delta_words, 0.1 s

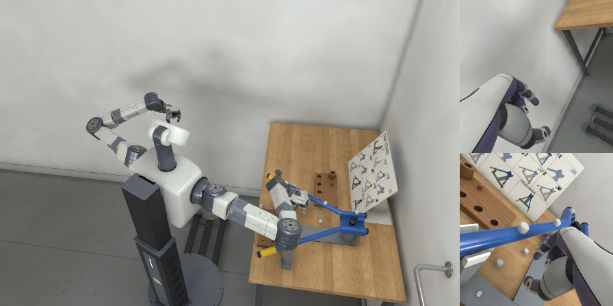R 306 1504 1167, 15 99 0, 99 -15 0, 17, tips 15 24 124, 15 70 125, 6 43 74, -10 40 66, -21 40 59. L -343 1342 1634, 0 100 0, -68 0 -73, 24, tips 15 -19 124, 15 -74 125, 6 -43 74, -10 -40 66, -21 -39 60. Base. Camera 2425, -2 70 72, 100 3 0

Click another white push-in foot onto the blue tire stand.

R right 5 down 26 near 3 tipaway 6 cw 8 tipleft 2 open 1t500500500i500500500m500500500r500500500l500500500 L right 0 open 1t500500500i499500501m500500499r500500500l500500500 B500500500
